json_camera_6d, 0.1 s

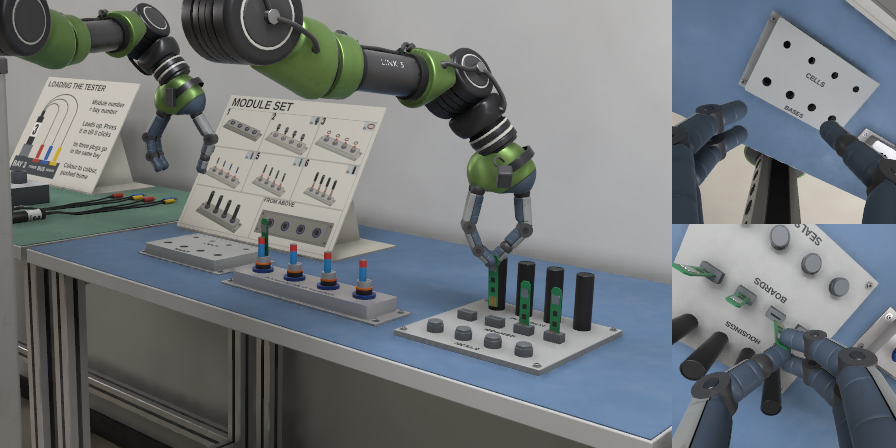R 212 42 1264, -7 98 16, -100 -7 1, 0, tips 0 -3 144, 12 6 146, -12 4 145. L -271 -106 1641, -2 98 21, 96 8 -28, 60, tips 0 39 146, 12 -38 147, -12 -38 147. Base. Camera 388, 2 -98 -20
{"right": {"position": [0.212, 0.042, 1.264], "rotation": [-0.026, 0.158, -0.987, -0.997, -0.072, 0.015], "gripper": 0.000, "thumb": [0.000, -0.003, 0.144], "index": [0.012, 0.006, 0.146], "middle": [-0.012, 0.004, 0.145]}, "left": {"position": [-0.271, -0.106, 1.641], "rotation": [0.292, -0.195, 0.936, 0.956, 0.080, -0.281], "gripper": 0.060, "thumb": [0.000, 0.039, 0.146], "index": [0.012, -0.038, 0.147], "middle": [-0.012, -0.038, 0.147]}, "base": [0.000, 0.000, 0.000]}

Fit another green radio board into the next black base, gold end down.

{"right": {"position": [0.178, 0.023, 1.288], "rotation": [-0.024, 0.143, -0.989, -0.994, -0.109, 0.008], "gripper": 0.000, "thumb": [0.000, 0.004, 0.140], "index": [0.012, -0.003, 0.142], "middle": [-0.012, -0.002, 0.143]}, "left": {"position": [-0.271, -0.106, 1.641], "rotation": [0.292, -0.195, 0.936, 0.956, 0.080, -0.281], "gripper": 0.060, "thumb": [0.000, 0.039, 0.145], "index": [0.012, -0.038, 0.147], "middle": [-0.012, -0.037, 0.147]}, "base": [0.000, 0.000, 0.000]}
